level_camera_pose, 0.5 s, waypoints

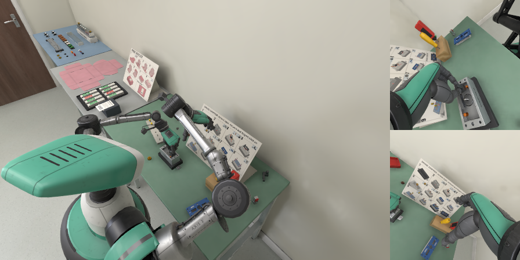R -2 621 628, 0 100 0, 77 0 64, 96, tips 15 -12 123, 21 106 124, 4 106 125, -13 107 122, -28 104 102. L -140 930 787, 4 100 3, -71 1 70, 0, tips 16 -36 124, 16 -57 125, 7 -45 62, -10 -43 56, -22 -42 51. Base. Camera 1036, -1 70 72, 100 1 0
R499655407500600500577500564096t500500500i500500500m500500500r500500500l500500500 L465733447504600503429501570000t500500500i500500500m500500500r500500500l500500500 B500500500

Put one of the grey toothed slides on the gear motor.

L465735447504600503429501570000t502480492i504520491r500501501l501501501
